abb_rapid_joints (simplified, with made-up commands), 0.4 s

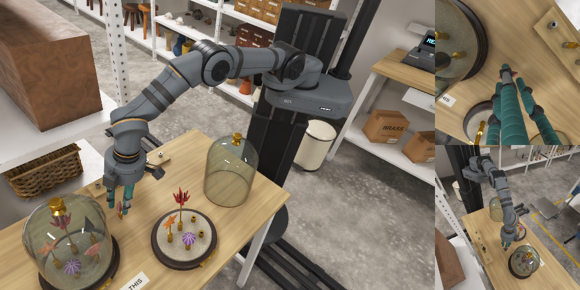R joints 31 11 73 53 -20 53 -14, 583 -455 77, 6 -16 -99, -61 -79 9, 35. Torso joints 848. Base. Camera 1025 -158 759, -76 -8 -65, -20 97 12
MoveAbsJ [30.7,10.8,73.0,52.7,-20.5,53.5,-14.5], v10, fine, tool0;
g_MoveTo 34.6;
Set_torso [848.0];
Set_base [0.0,0.0,0.0];

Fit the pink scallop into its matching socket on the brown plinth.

MoveAbsJ [31.4,10.1,76.4,49.5,-20.3,53.0,-14.3], v50, fine, tool0;
Set_base [0.1,0.1,0.0];
